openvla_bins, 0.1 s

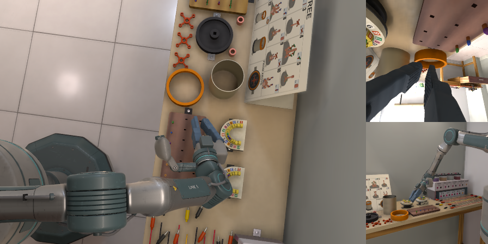R 42 2 1220, -14 -68 72, -98 -1 -20, 11. Base. Camera 1301, 1 -13 -99

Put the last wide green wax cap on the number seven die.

114 124 134 126 127 131 31 128 128 128
